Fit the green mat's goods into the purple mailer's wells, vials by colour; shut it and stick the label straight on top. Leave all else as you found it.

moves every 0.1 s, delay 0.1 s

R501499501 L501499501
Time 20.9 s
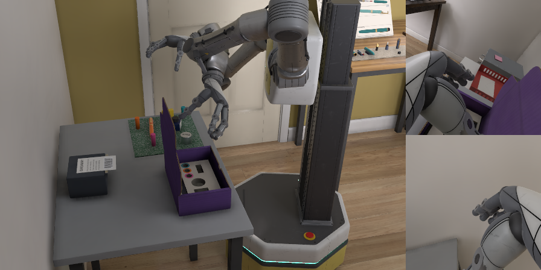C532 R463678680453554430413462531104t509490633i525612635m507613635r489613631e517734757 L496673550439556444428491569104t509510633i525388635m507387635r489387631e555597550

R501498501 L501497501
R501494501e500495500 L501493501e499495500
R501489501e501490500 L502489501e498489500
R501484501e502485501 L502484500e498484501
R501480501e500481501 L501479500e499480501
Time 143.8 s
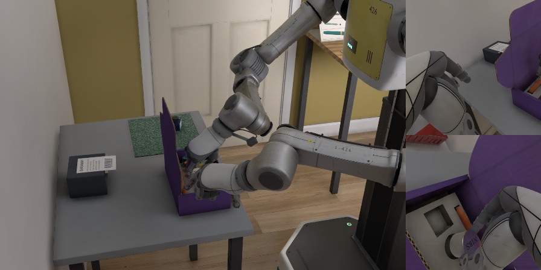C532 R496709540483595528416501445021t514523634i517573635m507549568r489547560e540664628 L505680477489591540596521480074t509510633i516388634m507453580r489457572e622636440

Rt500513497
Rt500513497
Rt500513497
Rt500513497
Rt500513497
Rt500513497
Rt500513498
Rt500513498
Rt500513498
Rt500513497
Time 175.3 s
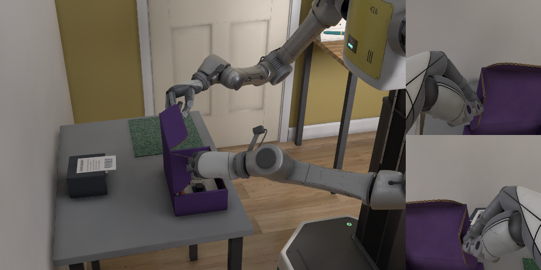C532 R481682572493563423404474488000t517543635i520553635m507547574r489545566e568684674 L494683512462563568592526528000t518453633i518443635m507451568r489454560e617655450

R492498485502491500500t502515495i502489496 L486498512498509500500t502478490i504524489
R495498491501495500500t501507498i501497499m500500501r500500501 L492498507499505500500t502477489i504524488
R500498498501497500500t501510497i500494498 L499497502499503500500t503476489i505526488
R510500512502492501500t501503499i499501500m500500502r500499502 L512499494497508499500t503475488i505527486
R516501525503487501500m500500503r500499502 L522500485496514499500t503474488i505528486
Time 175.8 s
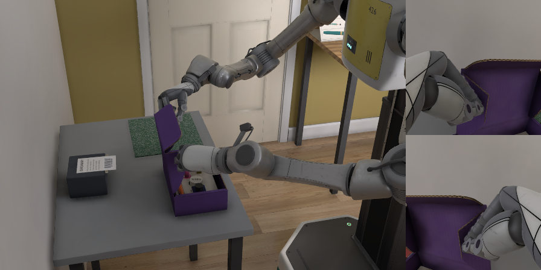C532 R478682565503566425407475474000t517542635i519554635m507547576r489545567e557676675 L489682517471565570595526515000t518453634i518443635m507452571r489454563e606645449

R507499536503488501500i500502500m500500503r500499502 L519498472497512499500t505477490i505524488m500499498r500499498
R495497540502492500500t501504499r500500502 L510496463498507499500t503486494i503516493m500500497r500499497
R488495534501495500500m500500502 L502496466499505499500t501495497i501507497m500500497
R488495524501496500500r500500501 L498496474499505500500t500500498i500502499m500499497r500499498
R492496513501497500500t501504499r500500501 L498497486499503500500t500500499i499502499m500500501r500500501
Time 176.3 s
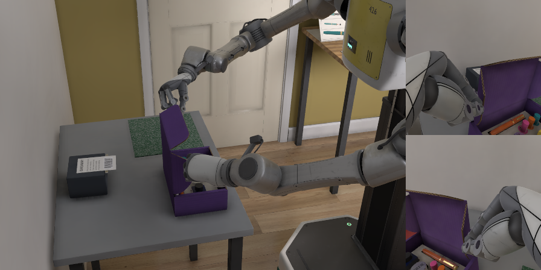C532 R479682582514569429413474457000t517541635i519554635m507547580r489544571e550654697 L495682502485569571597525496000t518454633i519443636m507452568r489453561e604620441

L500498496m500501503r500501503
Lm500501504r500502504
L502498501m500500503
R501499501 Lm500500503r500501502
hold
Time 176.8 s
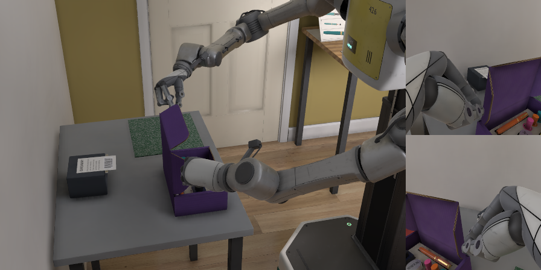C532 R477681584516570430414475455000t517541635i519554635m507547580r489544571e549652698 L495681499486569571597525495000t518456633i518443635m507452572r489455564e603618441

Rt501503499i500503501
hold
hold
Rt501507498i500496498m500500498r500500498
Rt504521492i503481492m500500497r500500497
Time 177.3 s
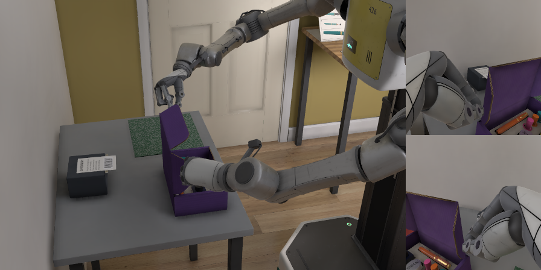C532 R477681584516570430414475455000t517543635i519556636m507547580r489544571e549652698 L495681499486569571597525495000t518456633i518443635m507452573r489455565e603618441

Rt505524490i504479490m500500496r500500497
Rt500503499i500502500m500500497r500500497
Rt500502499i500504501r500501499
Rt501504498i501498499r500501499
R495497499t501502499i501498500 L494497500500501500500t500499500i500501500m500500501r500500501
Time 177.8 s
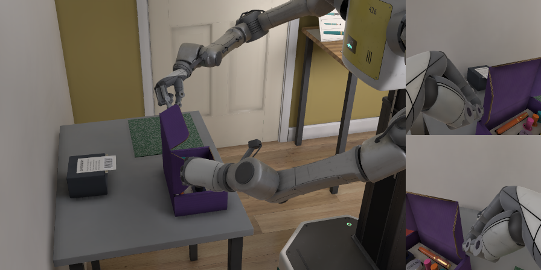C532 R477681584516570430414475455000t517544634i518557636m507547576r489544567e549652698 L495681499486569571597525495000t518456633i518443635m507452573r489455565e603618441

R485494496500499500500t499493500i499508501m500500502r500499502 L482493499499502500500t499508501i499492501m500501503r500501503
R480493493501498500500t497482500i498519501m500500504r500499504 L475492501499503500500t497518501i498482501m500501506r500501505
R481493490501497500500t497480500i498521500m500500504r500499504 L477493505499504500500t497519500i498481500m500500506r500501505
R488494487501496500500t498486500 L483494509498504500500m500500502
R495493484501496501500t499495500i499506498 L488493513498504500500m500500501
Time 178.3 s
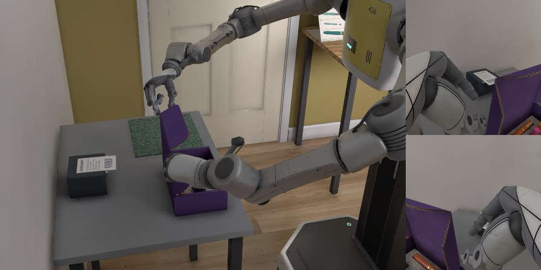C532 R469679580519570431416476452019t515526634i517575637m507547580r489543571e542646694 L485679500490570571596525489018t515473634i516425636m507453580r489457570e593615445

R499493483502496501500 L492493516499504500500
R500494484501497501500 L494494516499503500500i500499500
R502495484501498500500e490496486 L495496516499502500500
R504497484501498500500 L496497517499502500500t500499501
R504497485 L498497517499502500500
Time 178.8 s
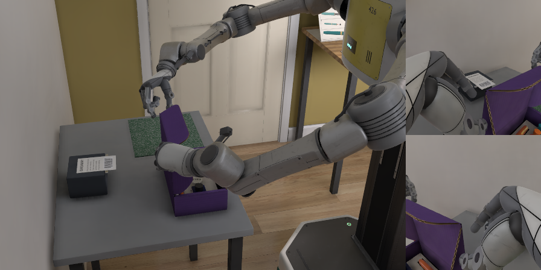C532 R468677571523572434419476446023t514524634i516578635m507547580r489543571e535643686 L481677508494571570595524483023t514477634i516422636m507453580r489457571e585612449

R504498486t500501500 L499497515
R504498489 L500498512
R504499492t500502500 L500499509t501498500
R508502496499500501500 L506502507500500501500
R516506501499500503500t500503500 L515506507500500503500t501497499
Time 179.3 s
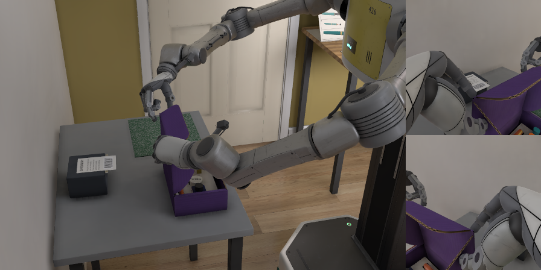C532 R470677565523572434420476446022t514524634i516578635m507547580r489543571e534644682 L480677514495572569595525481022t514476635i516422636m507453580r489457571e583613451

R521509504499500505500 L521509506500500505500
R522510504499500506500 L522510505499500506500
R522511504498500507500 L522512505499500507500
R523514504498500508500 L522514505499500508500
R524517505498500509500 L523517505498500509500
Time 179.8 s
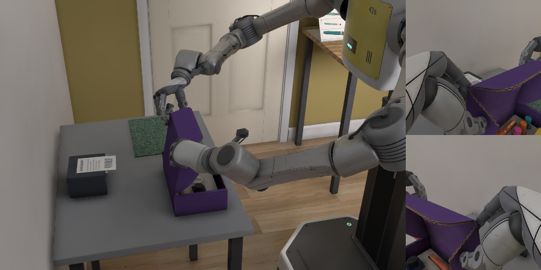C532 R480682567515573433423467446021t515526634i516579635m507547580r489543571e541653686 L490682516488572568592533481020t515474634i516421636m507453580r489457571e593622447

R523520506498500509500i500498500 L523519504498499510500i500501500
R521522507497500509500t500499499 L521521503499499510500t500501501
R519524506498499509500i501497500 L519523501499500509500i500502500
R514523506498499508500i501496500 L514522501499500507500i500503499
R509519505499500506500t501504500i501495499 L510519500499500506500
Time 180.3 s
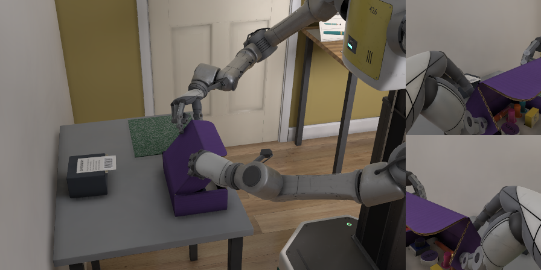C532 R490692570503572431430452447022t514525634i516580636m507547580r489543571e556668690 L500692517476572565585548480022t514475634i516421636m507453580r489457571e609642446

R505513504499500503500t502512499i501489498m500500498r500501498 L506512501499500504500
Rt502514498i501486497m500500496r500500497 L503506500
R501502501500500500500t501505499i500494499r500500497 Li499502500
Rt500502500i500495499m500500497r500500497 Li500500501
Rt499500500i500495499m500500497r500500497 Li500499501
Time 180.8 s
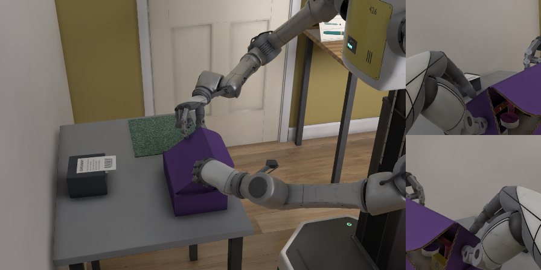C532 R491697571500571430432448448010t516534633i517573635m507547576r489544568e560671690 L502697517472571565583551479021t514475635i516424635m507453580r489457571e613650448

Rt499501500m500500497r500500497 Li500498500
Rt499499500i500497500m500500497r500501498 L502493500499499499500t500502500i500497500
Rt499498500i500499500m500500499 L505482499498498497500t499506500i500494500
Rt499497501m500500501r500501500 L508475501496496494500t499509499i500491500
Rt499497501i499500500m500500502r500500502 L510473506494493490500t499511499i500490500
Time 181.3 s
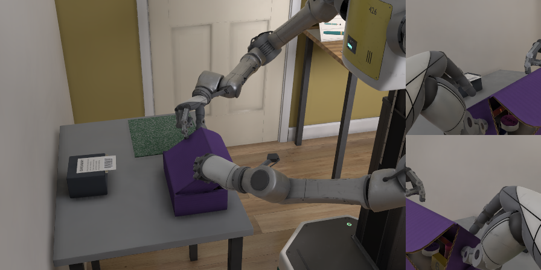C532 R491697571500571430432449448012t516532633i517573635m507547573r489545565e560671690 L504691517474574561586547481029t513480634i516416636m507453580r489457571e614644445

R501500501m500500503 L510477511492491487500t498511500i500490500
Ri499500500m500500503r500499502 L508484513492491486500t498511500i500490500
Rt500499500r500499502 L504491513492491486500t498511500i500490500
Rm500500502 L501495513491491486500t498511500i500490500e470471502
Rm500500502r500500502 L499498513491491486500
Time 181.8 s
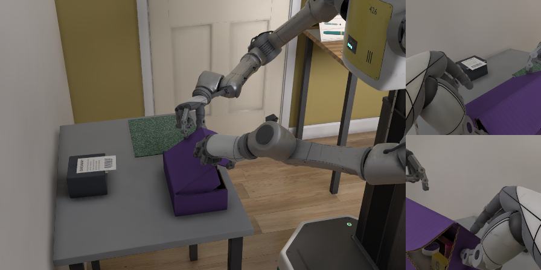C532 R491697571500571430432449448015t515530634i516575635m507547576r489544568e560671690 L507685522483586548597524490053t511496634i516401636m507453580r489457571e610632442

Rt500499500i501500500 L496500514491491486500i500497499
L495503516491491486500
Ri500499500m500500501 L493504518491491486500
L492504518492492486500
Rt499496500i499501500m500500502r500500502 L492503519492492487500
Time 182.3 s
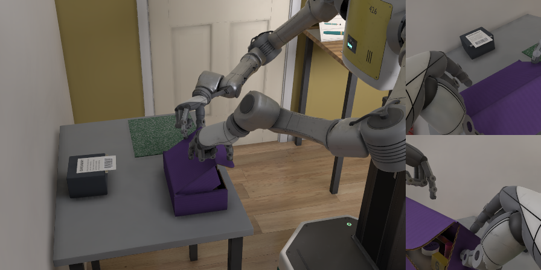C532 R491697571500571430432449448016t515529634i516576635m507547578r489544569e561671690 L505687529500595532600498506061t510502634i516397635m507453580r489457571e592623448

Rm500500502 L494502519492493489500
L497500512495496493500
L499499504
Ri500499500
L501499499500500500500
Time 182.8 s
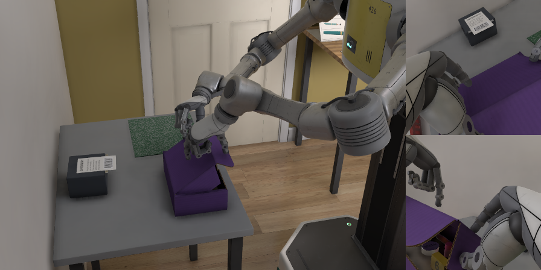C532 R491697571500571430432449448021t514525634i516578635m507547580r489544571e561671690 L503688534511596525598485514061t510502634i516396635m507453580r489457571e578620456

L501500502499499499500
L500501505499499497500
Ri501498500 L499502508498498495500
R501499500 L499503510497497495500
Ri501497500 L500504510498498496500
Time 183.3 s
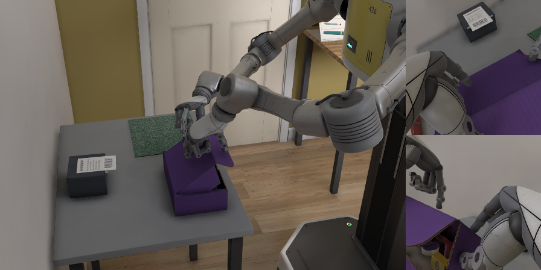C532 R491697571500571430432449448021t514525634i516578636m507547580r489544571e561671690 L502689537516596523596479518061t510502634i516396635m507453580r489457571e573620460

Ri500497500 L501504508499499497500
L501503505
L501501502
hold
hold
Ri500497499
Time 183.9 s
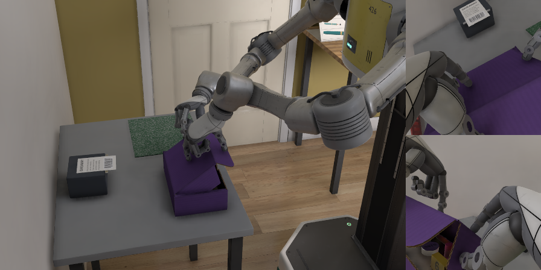C532 R491697571500571430432449448020t514525634i516577635m507547580r489544571e561671690 L502691539519596522595477519061t510502634i516396635m507453580r489457571e571621462

hold
L501499499
Ri500497500
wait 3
Ri500496499 Li500504500
L501500500t501496499i500507500
L502501500499500502500t501493499i500510500
R501499501 L503502500498500506500t502491500i500510500
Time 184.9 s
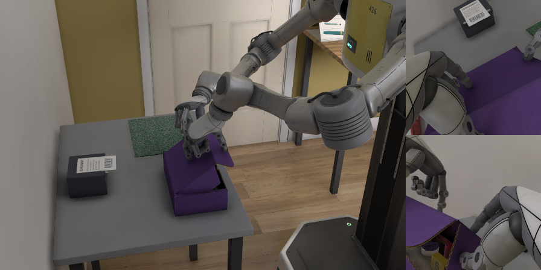C532 R491697571500571430432449448020t514525634i516577635m507547580r489544571e561671690 L502691539519596522595477519058t510501634i516400635m507453580r489457571e571621462

R498497503501498503500 L503505500497500511500t500500501i500506500
R495496505503497506500 L504507500497500515500t500501500i500506500
R493496504505495509500i500499500 L504508500497500515500i500506500
R493497501507493511500i500502500 L503508500498500514500t500492500i500508500e511521498
R492498500507492513500 L502507500498500513500t500491501i500506500m500500498r500500499e509518499
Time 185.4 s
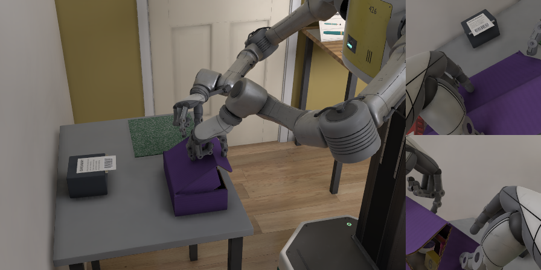C532 R488696573497575434440445441019t514525634i516574635m507547580r489544571e554663693 L502694539497599517598499519050t511499633i516412635m507453580r489457571e577630460

R492499500507492513500 L501506499498500511500t501488501i501506500r500500498
R492499500507492513500 L500505499498499510500t500490500i500506500m500500498
R493498499507492513500 L500505500499499510500t500492500i500505500m500500498r500499498
R493499500508492513500 L500505500499500509500t500493500i500505500
R492499500508492513500 L500505499499500507500t499492500i500505500
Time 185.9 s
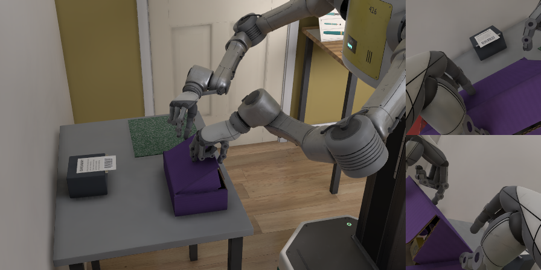C532 R483696573486581443464442427020t514525634i516576635m507547580r489544571e543650692 L502697539478597513596519520039t512491634i517419635m507453577r489456569e581639460

R492499500507492513500 L502507500498500508500t499492499
R493500500507493512500 L504509500498500510500t499492499
R495500499506495510500 L505511500498500511500t499493499
R497499499504496507500 L505511500498500510500t499494500m500500499r500500499e509517504
L503508500499500506500t498495500i500503499
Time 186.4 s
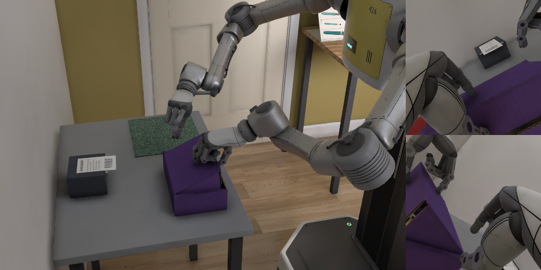C532 R479697573476583450485446417020t514525634i516576635m507547580r489544571e537642691 L502700539465593511593533518035t512488634i517420635m507453577r489456568e585646461

L501504500t498495500m500499498r500500498
Lt498494500m500499497r500500497
R501499500 Lt498495500m500500497
Lt498497500i501501500m500500498r500499498
Lt498498500i501500501
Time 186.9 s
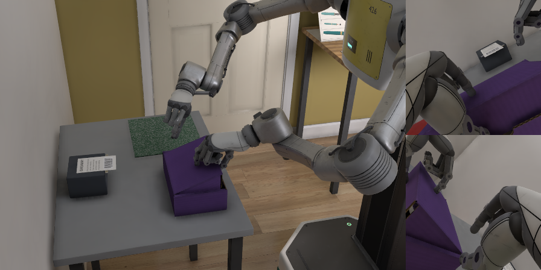C532 R478697573475583451488447416020t514525634i516576635m507547580r489544571e536641690 L503701539460591510591538518036t512489634i516420635m507452573r489456565e587648462

Lt498499500i500499501m500500501r500500501
R501499499 Lt498498500m500500502r500501502
Lt498495499i500504499
Lt498494500i500505499m500500499r500500499
Lt498492500i500507499m500500498r500499498
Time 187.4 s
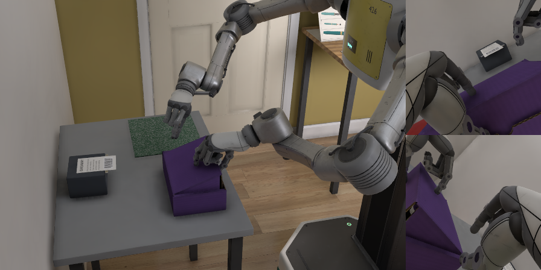C532 R479697573475583451488447416020t514525634i516576635m507547580r489544571e536641690 L503701539460591510591538518038t512490634i517419636m507453574r489456566e587648462

Lt498492499i500506499m500500497r500499498
R500500500501499502500 L502500500500500498500t499496500i500503500m500500499r500500499
R498500500503497506500 L506498500501500494500t500501500i500499500m500500502r500501502
R496499500505494509500 L508499500502500492500t500502500r500501502
R494499500507492512500 L508501501502500492500t500503500i501501500
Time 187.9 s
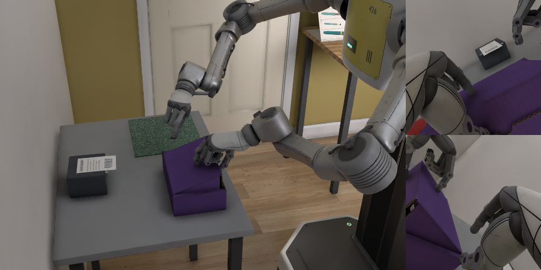C532 R478697573472583452491448415020t514525634i516576635m507547580r489544571e536640689 L504701539463592510592535518038t512489634i516417636m507453572r489455564e586647461

R492499500508492514500 L507503501502500492500i501502500
R492500500508492515500 L506504501502500491500t499502500i500501500
R492500500508491515500 L505506501501500490500t499505500i500498500
R492501501508491514500 L505506501501500490500t499508500i500491500m500500503r500500503e491490501
R492500501508492514500 L505507501502500491500t499508500i500487500m500500505r500501504e492491501
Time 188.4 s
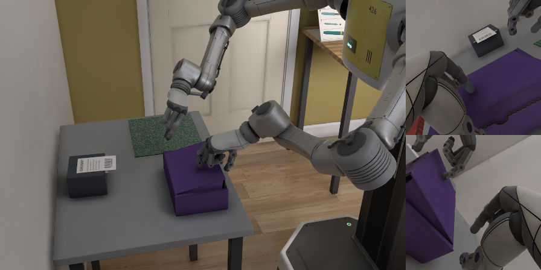C532 R472697573457580459519463409020t514525634i516576635m507547580r489544571e529630685 L508704539480597514597517519046t511494634i517411636m507453574r489456566e584642460

R493500501508492514500 L504507501502500492500i499487499r500501504
R493500500508491514500 L502507500501500493500t500501500i499491499m500500503
R492501500508491514500 L501506500501500495500t500498500r500500502
R492501500508492514500 L500504500
R493500501508492514500 L500502500t501497500i500500499m500500501
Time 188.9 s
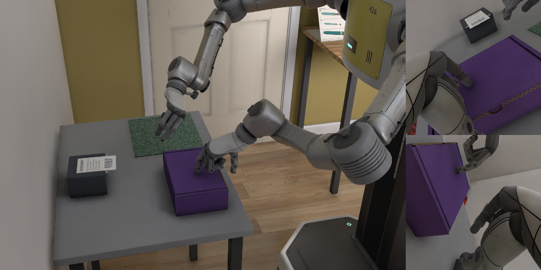C532 R467698574443573462541485410020t514525634i516576635m507547580r489544571e526625681 L509707540491598516598506519058t510499634i516397635m507453580r489457571e582641461

R494500501507493513500 L500498499500500500500i500501500
R496500500506494510500 L500491499499500502500i500502500
R498500500504496506500 L499487500499500503500i500503501
Li500503501
R501499501
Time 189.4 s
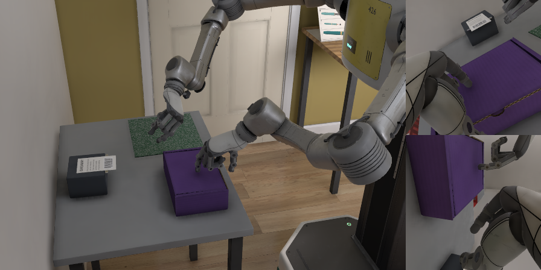C532 R464698574434565462551502414020t514525634i516576635m507547580r489544571e525623679 L509704540488598515598509519055t511497634i516399635m507453580r489457571e582640460

Li500502500
hold
R500499500501499502500 L500495499500502501500t500498500i500502500
R498500500503497506500 L499487496500505502500t501494500i500505500
R496501500505495510500 L496483493499509503500t501491500i500508500
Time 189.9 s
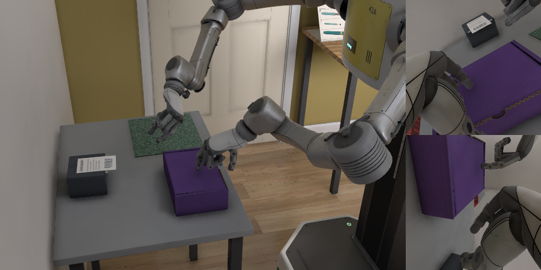C532 R463698574433564462552504415020t514525634i516576635m507547580r489544571e524622678 L508703539488598515598510517052t511495634i516402636m507453580r489457571e583638459

R495501501507492513500 L493484491499514504500t502490500i500510500e504479488
R493501501508491514500 L491487490499516505500t502490500i500510500e506478487
R492501501509491515500 L489489489499517505500t502490500i500510500
R493502500509491515500 L489491488499517505500t501492500i500510500
R493503501508491515500 L490492488499517505500t501493500i500511500
